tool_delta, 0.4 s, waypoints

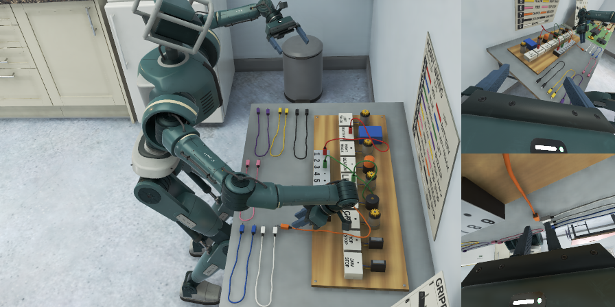R 69 1234 1025, -63 74 24, -34 1 -94, 27. L 123 1068 1753, 43 39 -81, -88 -1 -47, 110. Base. Camera 1293, -7 67 74, 99 11 0

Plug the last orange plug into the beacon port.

R494497542498500499504 L500500500
